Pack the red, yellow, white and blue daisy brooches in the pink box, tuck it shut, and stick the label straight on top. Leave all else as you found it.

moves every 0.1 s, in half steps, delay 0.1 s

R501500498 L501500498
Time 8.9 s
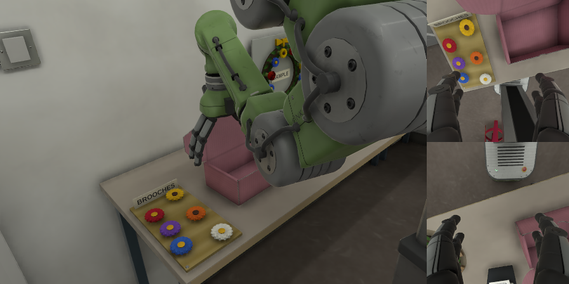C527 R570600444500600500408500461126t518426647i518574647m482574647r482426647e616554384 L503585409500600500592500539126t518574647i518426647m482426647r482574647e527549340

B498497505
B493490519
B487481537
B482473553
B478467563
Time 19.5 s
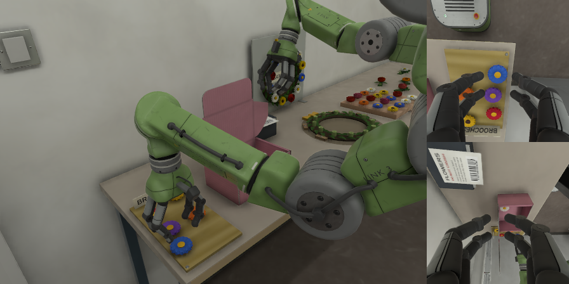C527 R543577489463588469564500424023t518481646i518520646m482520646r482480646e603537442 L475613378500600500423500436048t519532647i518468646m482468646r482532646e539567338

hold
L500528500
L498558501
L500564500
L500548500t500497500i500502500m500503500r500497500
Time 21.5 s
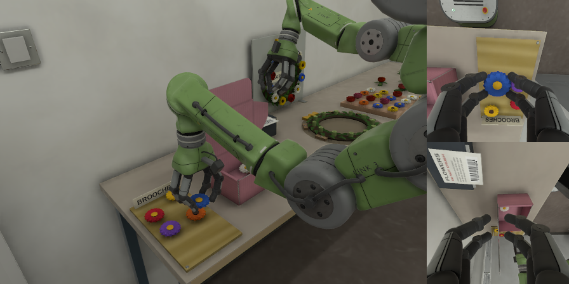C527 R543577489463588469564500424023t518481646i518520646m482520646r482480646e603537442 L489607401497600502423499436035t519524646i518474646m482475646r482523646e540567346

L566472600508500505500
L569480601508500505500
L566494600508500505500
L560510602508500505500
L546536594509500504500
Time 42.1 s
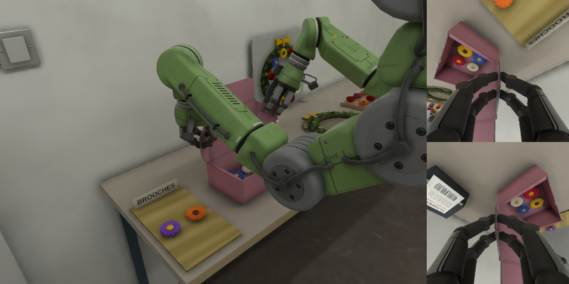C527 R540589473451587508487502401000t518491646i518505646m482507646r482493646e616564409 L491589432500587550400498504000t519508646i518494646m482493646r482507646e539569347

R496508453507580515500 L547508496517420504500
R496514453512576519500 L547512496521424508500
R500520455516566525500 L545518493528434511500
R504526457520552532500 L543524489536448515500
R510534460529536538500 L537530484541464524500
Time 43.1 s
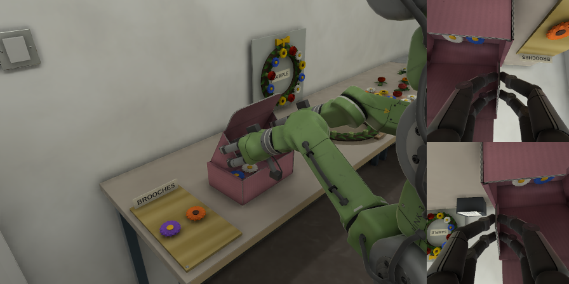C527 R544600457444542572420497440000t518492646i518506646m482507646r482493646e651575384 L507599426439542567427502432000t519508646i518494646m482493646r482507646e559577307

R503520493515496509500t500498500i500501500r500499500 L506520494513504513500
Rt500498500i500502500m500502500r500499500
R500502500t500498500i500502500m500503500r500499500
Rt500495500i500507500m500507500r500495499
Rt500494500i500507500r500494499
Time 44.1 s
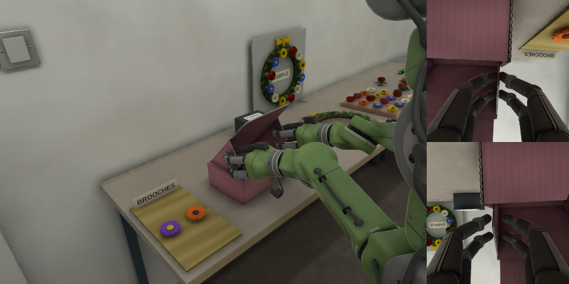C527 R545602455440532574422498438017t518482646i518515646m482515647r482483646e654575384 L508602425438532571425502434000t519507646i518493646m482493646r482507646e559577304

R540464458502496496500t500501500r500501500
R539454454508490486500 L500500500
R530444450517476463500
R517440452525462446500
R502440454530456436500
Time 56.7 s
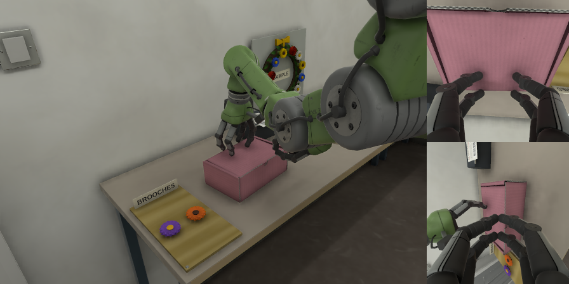C527 R543599438443558559540582459000t518495646i518508646m482506646r482493646e654569388 L510605457491599510427500431048t518531647i518467647m482469646r482531647e539555378

R532492606500512500500t500487501i500509501m500512501r500489501 L477448524483500485500t500494500i500506500m500505500r500495500
R519506616500516500500i500509501m500512501 L475462528487502487500i500505500m500504500r500496500
R508518621500520500500 L476478525493502493500t500496499i500506499m500506499r500494499
R503516621500522500500t500498500m500503500 L487494513t500499500i500502500m500502500r500498500
R505510620500522500500 L495496503i500501500
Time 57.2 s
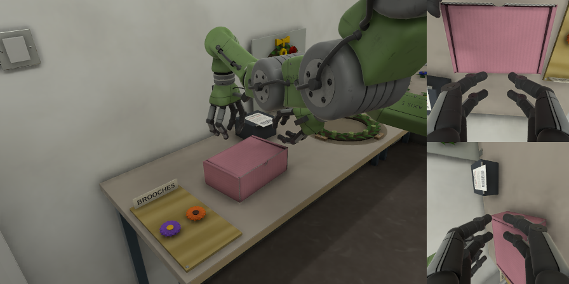C527 R548601469452558566534581453019t518482647i518517647m482518647r482482647e642571384 L505598463500600500427500432033t518524646i518475646m482476646r482524646e532541391

R510506619499520498500r500501500 L501498497500500500500t500501500
R511510614499518498500r500501500
R508526594502514499500t500501500i500499500m500499500
R503546569502510499500
R499550536
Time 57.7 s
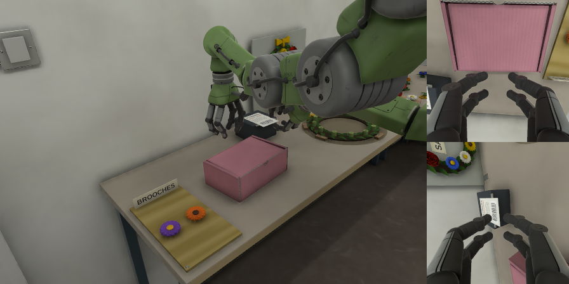C527 R550607496462559571527581448019t518483647i518517647m482517647r482483647e627573395 L505598463500600500427500432035t518525646i518475647m482475646r482525647e532541391

R499542513
R500524500
R501508497500502500500
hold
hold
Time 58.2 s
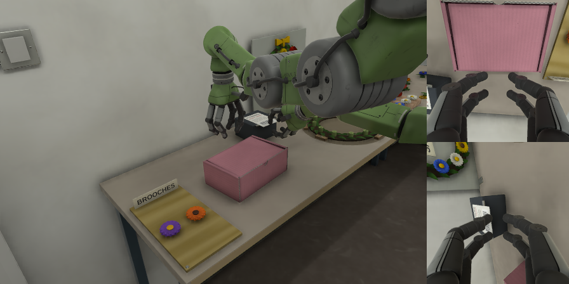C527 R550613498463559572527581448018t518483647i518517647m482517647r482483647e626574396 L505598463500600500427500432035t518525646i518475647m482475646r482525647e532541391

R492500505500492500500
R487500513500484500500
R485498521500484500500
R484496524500486500500
R485496521
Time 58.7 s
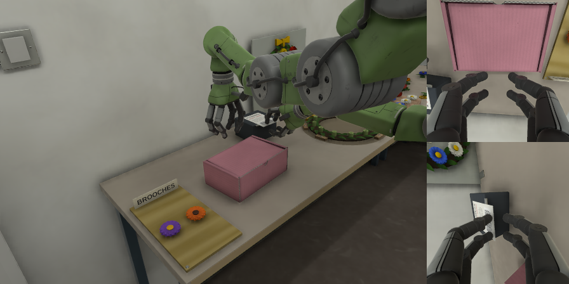C527 R547613502456559568532581451018t518483647i518517647m482517647r482483647e624574400 L505598463500600500427500432035t518525646i518475647m482475646r482525647e532541391

R489498516500496500500t500503500i500496500m500497500r500503500
R493498512t500505500i500494500m500495500r500505500
R494498506t500505500m500495500r500505500
R497498502t500505500i500494500m500494500r500505500
Rt500505500i500494500m500494500r500505500
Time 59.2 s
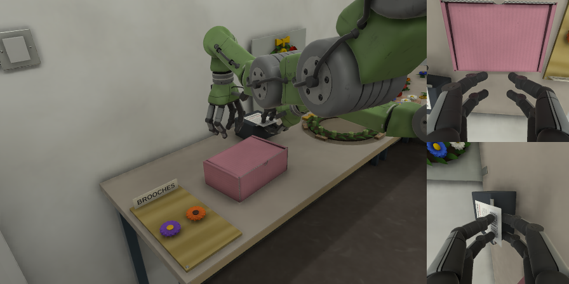C527 R544613505454559567533581451007t518489647i518511647m482512647r482488647e621573403 L505598463500600500427500432035t518525646i518475647m482475646r482525647e532541391

Rt500505500i500494500m500494500r500505500
Rt500500499i500495500m500494500r500505500
R499496498t500502499i500497499m500498499r500502499
R499480498t500506497i500492496m500493496r500507496
R498460501t500509497i500489495m500490495r500511495
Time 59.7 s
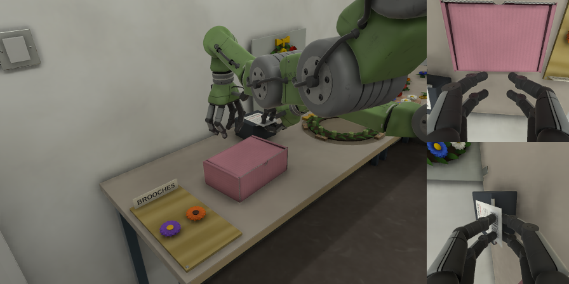C527 R544612505454559567533581451000t518491646i518506647m482507647r482491647e621573403 L505598463500600500427500432035t518525646i518475647m482475646r482525647e532541391

R496438505i500491495
R496422505r500508497
R496426498
R498442485
R503456453i500491496
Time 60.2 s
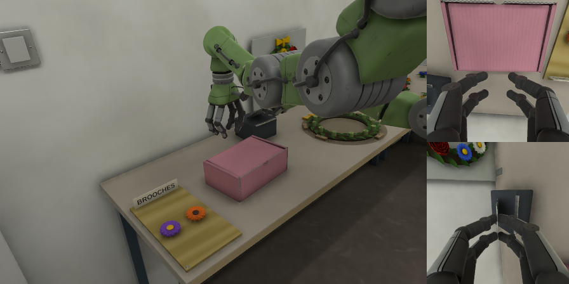C527 R543595505454559567533581451000t518493646i518506646m482505646r482493646e620571404 L505598463500600500427500432035t518525646i518475647m482475646r482525647e532541391

R512466419
R520478390504496502500
R522488377509492506500
R517496371513490509500
R510500370514488510500
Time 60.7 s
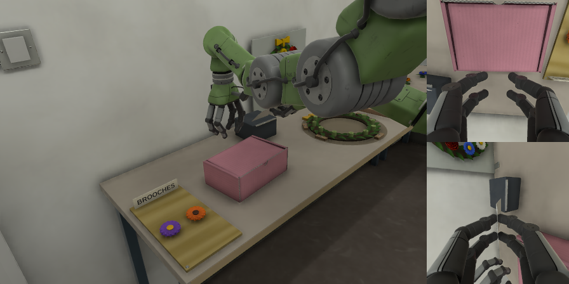C527 R547590478450554568532584457000t518493646i518505646m482505646r482493646e636571387 L505598463500600500427500432035t518525646i518475647m482475646r482525647e532541391

R491506373515486512500
R468510378515484512500
R443514392511486510500
R427516407507490507500
R423514428505494504500
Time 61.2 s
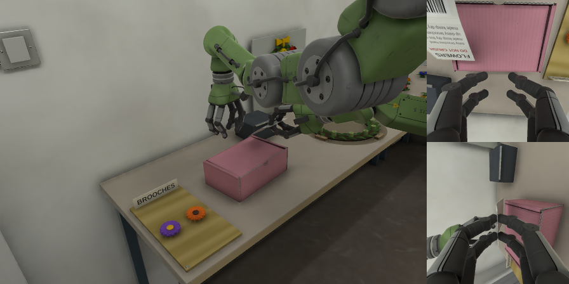C527 R538592450439542567529591469000t518493646i518505646m482505646r482493646e650572387 L505598463500600500427500432035t518525646i518475647m482475646r482525647e532541391

R433512448
R451510465
R467504478
R485502491
R497500495
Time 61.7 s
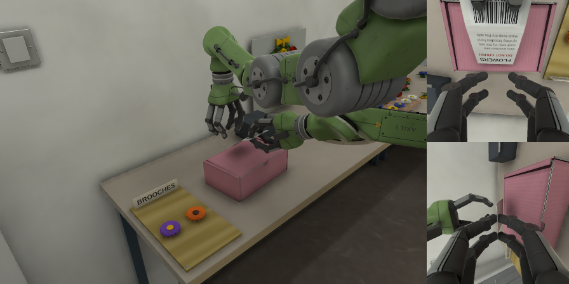C527 R526594442438541567528591471000t518493646i518505646m482505646r482493646e642574391 L505598463500600500427500432035t518525646i518475647m482475646r482525647e532541391

hold
hold
R496514505498500501500 L505502492506498506500
R493528507496500498500 L510506486511498510500
R495534503490500492500 L514514484
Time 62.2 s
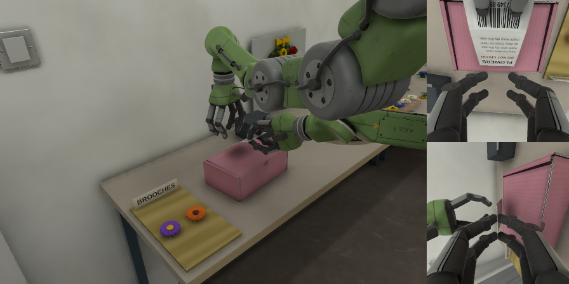C527 R525597443438542566529591469000t518493646i518505646m482505646r482493646e640574391 L506599462496600504427500431035t518525646i518475647m482475646r482525647e534545387

R501530497486500485500 L514520484504500502500
R502526496483500485500 L513526487
R502522496483500485500 L510530489
R501516497488500489500 L506526491
R501508497494500494500t500504498i500493497m500494497r500506497 L506524491
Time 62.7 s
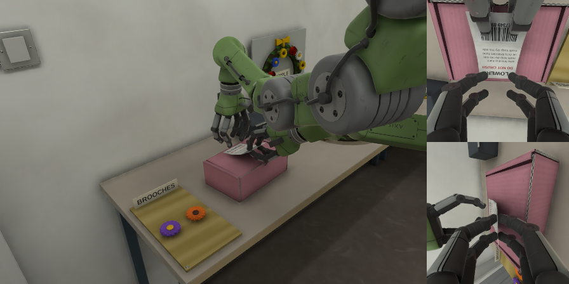C527 R525605442444557560539582458000t518493646i518505646m482505646r482493646e636574391 L508605460495600505427500431035t518525646i518475647m482475646r482525647e536551383

R501502497498500497500t500501499i500498499m500498499r500502499 L504520495
Rt500499500i500501500m500501500r500499500 L501516497
Rt500499500i500502500m500501500r500499500 L499508498
R502500499t500498500i500502500m500502500r500498500 L501504497
Rt500497500i500503500m500502500r500498500
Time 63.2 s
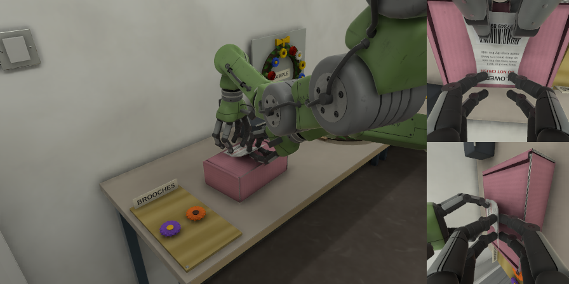C527 R525605442445559559541581457000t518492646i518507646m482507646r482491646e635574391 L509608459495600506427501431034t518525646i518475646m482475646r482525647e536552383

Rt500494500i500507500m500507500r500494500
Rt500494500i500509500m500507500
Ri500509500
Ri500507500r500497501
L501504497
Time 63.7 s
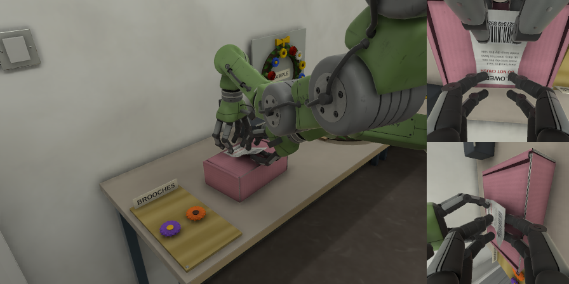C527 R525605442445559559541581457016t518485646i518517647m482514646r482486646e635574391 L509608459496600506427501431034t518525646i518475646m482475646r482525647e536552383

R504498495 L501506497
R506498494m500501501 L501508497
R506500494i500500499 Lt500501501
R506500494i500499500
R506500494
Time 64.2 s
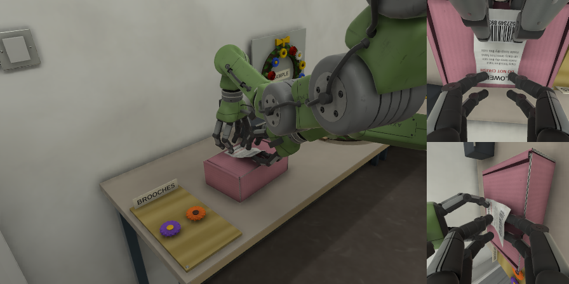C527 R526605441444559559541581458018t518485646i518518647m482516647r482485647e636574391 L509608459496600505427501431034t519525646i518475646m482475646r482525647e536552383

R506498494i500498500 Lt499501501i500499501
R506498494
R507498493i500498499
R507498493 Lt499502501
R506498494
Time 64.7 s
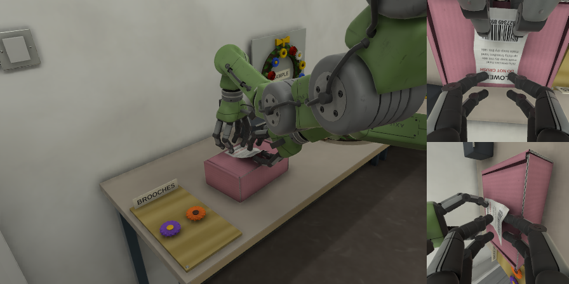C527 R527605440445559559541581457015t518485646i518516647m482516647r482485647e637574391 L509608459496600505427500431033t518524647i518475646m482475646r482525647e536552383

hold
hold
hold
Lt500503501
hold
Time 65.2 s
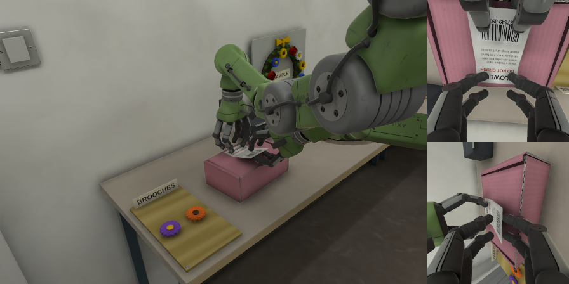C527 R527605440445559559541581457015t518485646i518515646m482516647r482485647e637574391 L509608459496600505427500431033t518524647i518475647m482475646r482525647e536552383

R504500495 L500506496
R508500490
R516498480 L500504496i500498501
R525496472 L500502496
R542492469 L500496496t500504500
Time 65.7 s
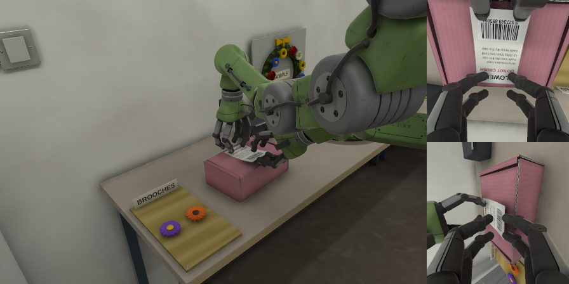C527 R530605437445559559541581457015t518485646i518515646m482516647r482485647e641573391 L509608459496600505427500431034t518525647i518475647m482475646r482525647e536552383

R560488471 L500488496
R580484487 L486488485t500501500
R591478509t500498500i500502500m500502499r500498499 L471494469t500498500i500501499
R592472534t500492500i500508500m500507499r500492499 L475504471t500497500
R589466555500500500500t500487501i500513501m500513500r500487500 L488514484
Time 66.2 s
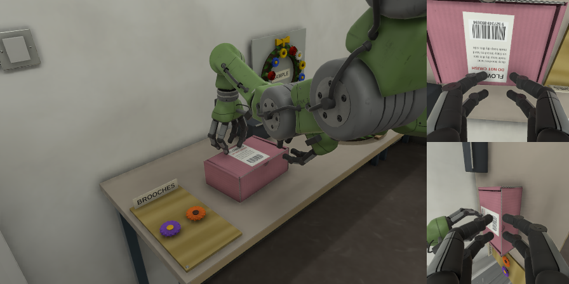C527 R551600437445559559541581457019t518482646i518517646m482517646r482483646e661567387 L505607455496600506427501431036t518526647i518474647m482475646r482525647e535553380

R581464567t500483500i500517500m500517500r500483500e530490412 L498514497e499500498
R571466571t500482500i500518500m500519500r500482500e493502407 L500506500e501498502
R553472561t500482500i500519500m500519500r500481500e471504424 L501496497e501498502
R536478548t500482500i500519500m500519500r500481500e463504450 L503484493e503498498
R520488528t500482500i500519500m500519500r500481500e475506476 L523478473497500499500e514506481
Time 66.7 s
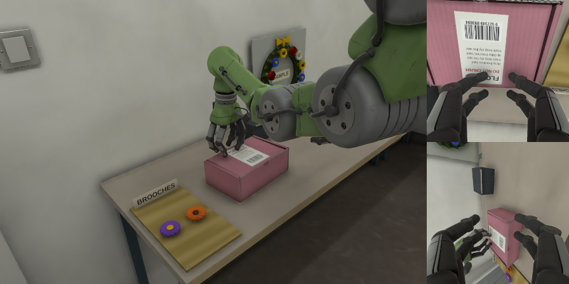C527 R567592453444559558541581457072t518456647i518543647m482543647r482457647e660566367 L504607454496600505427500431035t518525647i518475646m482475646r482525647e535553379

R508494509t500482500i500519500m500519500r500481500e490506492 L549480450495500496500e526520462
Rt500483500i500519500m500519500r500481500 L562494437494500494500
Rt500482500i500519500m500519500r500481500 L557510437494500494500
Rt500489500i500513499m500513499 L538524459
Rt500493499i500507499 L515528483
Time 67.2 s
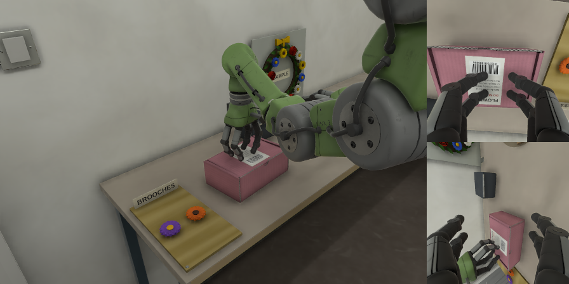C527 R568592454444559559541581457124t518430647i518570647m482570647r482430647e659566366 L516607442499600502427500431035t518525647i518475646m482475646r482525647e541558370

Rt500498500r500498500 L502520496500500500500
R500500500 L499510498502500503500
L501506497503500505500
L502506496505500504500r500501500
L502498496501500502500i500500501
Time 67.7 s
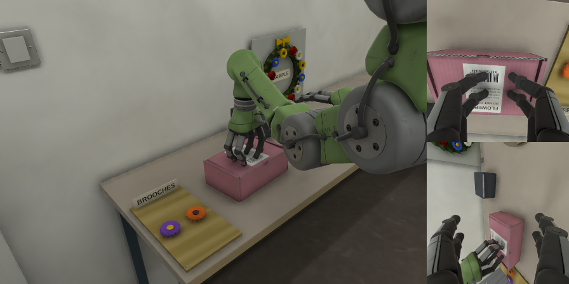C527 R568592454445559559541581457126t518426647i518574647m482574646r482426647e659566366 L517609441496600504427500431034t518525647i518475646m482475646r482525647e543561367

L501486497496500498500
L513484513495500496500
L530492528497500495500
L529508524498500497500
L514518510
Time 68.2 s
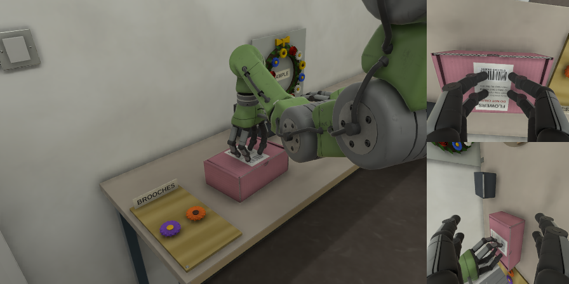C527 R568592454445559559541581457126t518426647i518574647m482574646r482426647e659566366 L521608445499600501427500431035t518525647i518475647m482475646r482526647e543559372

L504514500
L500508496504500502500
hold
L500508496501500502500r500499501
Lr500499500
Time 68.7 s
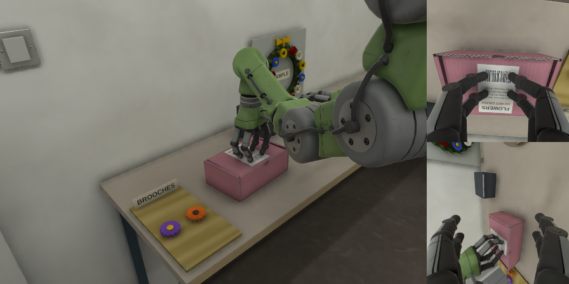C527 R568592454445559559541581457126t518426647i518574647m482574646r482426647e659566366 L522609446498600503427500431034t518525647i518475647m482475646r482526646e543560371

hold
L500506496r500499500
L494488490
L484464482t500502500i500498500m500498500r500501500
L462442463t500507500i500493500m500493500r500507500
L440434439t500513500i500487500m500487500r500513500
